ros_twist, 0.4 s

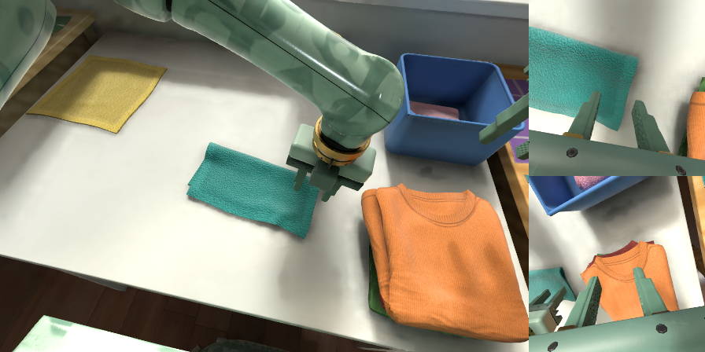R 495 -259 187, 3 17 -99, -18 -97 -17, 41. L 449 -24 60, 1 9 -100, -17 -98 -9, 41. Base. Head 12 57. Camera 214 14 449, 53 11 -84, 20 -98 0

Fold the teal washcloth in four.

right_twist: {linear: {x: 0.000, y: 0.000, z: 0.000}, angular: {x: 0.00, y: 0.00, z: 0.00}}
right_gripper: {position: 0.041}
left_twist: {linear: {x: -0.002, y: -0.007, z: -0.080}, angular: {x: 0.00, y: 0.00, z: 0.03}}
left_gripper: {position: 0.041}
cmd_vel: {linear: {x: 0.000, y: 0.000}, angular: {z: 0.000}}
head: {pan: 0.00, tilt: 0.00}
